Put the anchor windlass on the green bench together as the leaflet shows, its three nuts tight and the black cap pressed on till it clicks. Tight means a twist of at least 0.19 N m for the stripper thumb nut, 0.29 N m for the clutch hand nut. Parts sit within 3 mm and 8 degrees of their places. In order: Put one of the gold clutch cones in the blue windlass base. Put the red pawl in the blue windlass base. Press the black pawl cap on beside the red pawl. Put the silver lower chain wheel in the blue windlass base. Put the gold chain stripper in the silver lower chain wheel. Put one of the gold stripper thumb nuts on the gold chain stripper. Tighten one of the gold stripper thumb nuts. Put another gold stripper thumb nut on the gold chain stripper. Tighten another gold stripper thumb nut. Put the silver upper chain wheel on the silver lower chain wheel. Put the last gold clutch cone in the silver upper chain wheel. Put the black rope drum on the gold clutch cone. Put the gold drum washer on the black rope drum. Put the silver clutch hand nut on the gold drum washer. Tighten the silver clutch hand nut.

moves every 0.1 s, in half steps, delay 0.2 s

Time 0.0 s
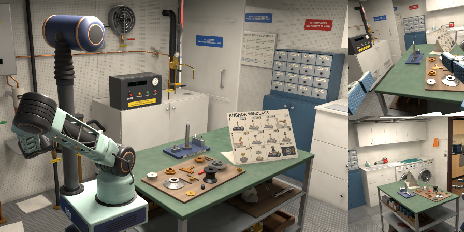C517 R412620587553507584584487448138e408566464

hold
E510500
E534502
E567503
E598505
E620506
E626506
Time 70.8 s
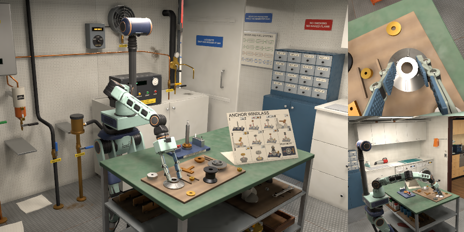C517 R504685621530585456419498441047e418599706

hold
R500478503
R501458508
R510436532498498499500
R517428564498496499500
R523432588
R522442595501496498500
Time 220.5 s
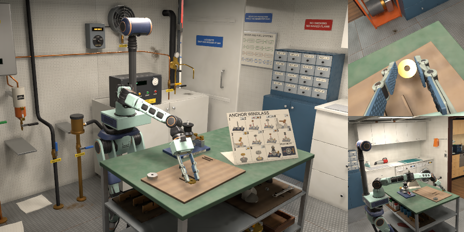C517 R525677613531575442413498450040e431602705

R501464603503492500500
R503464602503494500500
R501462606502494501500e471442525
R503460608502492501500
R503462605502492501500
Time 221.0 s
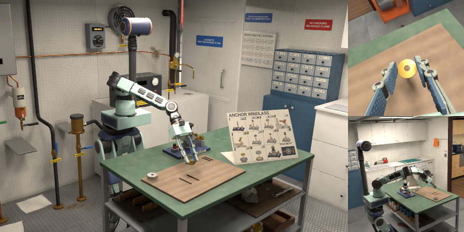C517 R524667643535575444416499445040e420583711

R503462605503492500500
R503462608503492500500e481450531
R503462608502492501500e486452532
R503462605502492501500e490454536
R504462606502492501500e490454539
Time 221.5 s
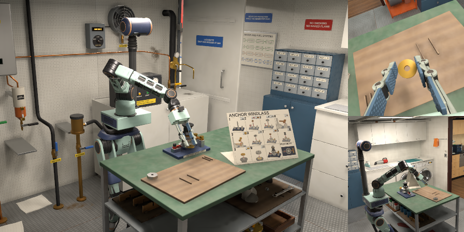C517 R523656674539575447421499439040e414568720

R501462606502492501500e492454540
R501462606503494500500e495456540
R501462606501494498500e496458541
R503462608500492500500e498460543
R502462606502492501500e499464541
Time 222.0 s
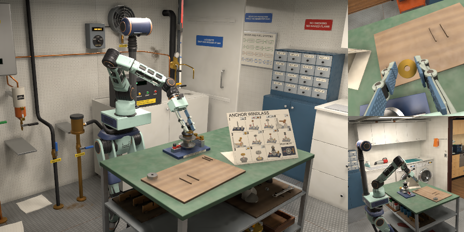C517 R523647700542576450424499435040e412556731

R502464599502492501500e500470537
R501480579e504480527
R503502549e511490512
R505508525
R502504510502498501500
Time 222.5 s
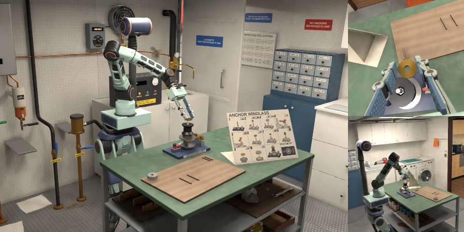C517 R522640726544576452428499431040e413549740

hold
hold
R499502517500498497500
R496506536
R495506540498500499500
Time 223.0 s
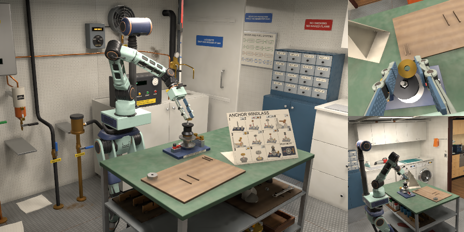C517 R522640728545576453429499430040e413549740

R497506534
R497508519
R499510507500498500500
R500510500
R500510500
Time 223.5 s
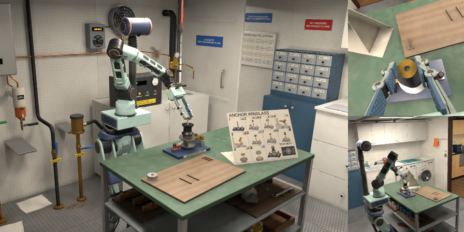C517 R521642735546575453429499430040e416547743

R500510500
R500508500
R500506500
hold
hold
